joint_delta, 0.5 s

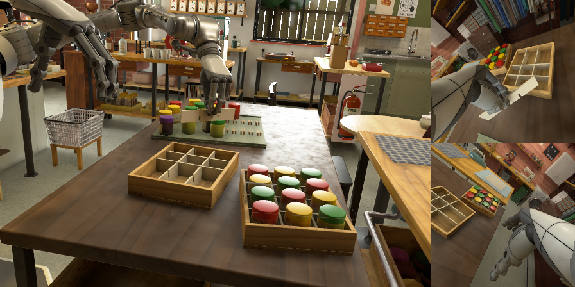R joints 75 73 -35 97 -104 94 -142, 617 -292 253, 0 0 -100, 100 0 0, 104, tips 9 -10 133, 25 112 135, 6 113 135, -11 113 131. L joints 99 60 -90 90 112 -45 -4, 741 164 133, -1 -3 -100, -64 77 -2, 0, tips 17 -43 134, 26 -58 135, 7 -58 135, -11 -46 60. Torso joints 579. Base. Camera 938 -800 365, -17 93 -32, 98 20 6

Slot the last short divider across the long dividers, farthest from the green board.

R500500500500501500500500t500500500i500500500r500500500 L477349596375584410306500t501479491i498510496m499510495r500501501 B500500500
